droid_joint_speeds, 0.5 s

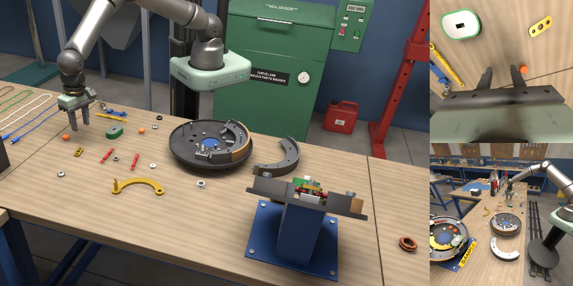R joints 98 59 36 76 -37 57 -79, 176 -616 839, 0 0 -100, 40 -92 0, 40. Torso joints 511. Base. Camera 1275 -892 1507, -65 51 -56, 58 81 7

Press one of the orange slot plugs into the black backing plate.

[-0.05, 0.06, -0.03, -0.15, 0.03, 0.06, 0.07, 0.63, 0.000, 0.000, 0.000, 0.000]
